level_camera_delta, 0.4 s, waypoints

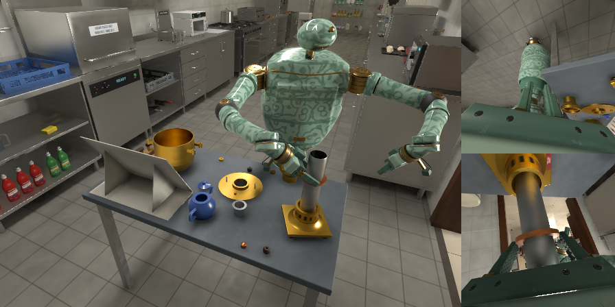R 281 549 758, 79 61 0, 1 -2 100, 83. L 629 641 915, -24 86 45, -88 1 -48, 21. Base. Camera 788, 0 52 85, 100 0 0

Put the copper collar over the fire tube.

R500590501500500500490 L500500500 B500500500
